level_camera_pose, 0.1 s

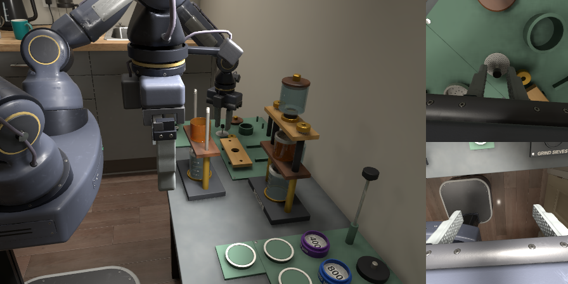R -61 231 386, 0 100 0, 22 0 -97, 110. L 52 468 1002, 0 100 0, 84 0 -54, 30. Base. Camera 503, 2 47 88, 100 -4 0
R485558346500600500522500403110 L513617501500600500584500446030 B500500500

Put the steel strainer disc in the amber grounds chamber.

L513617501500600500584500445000
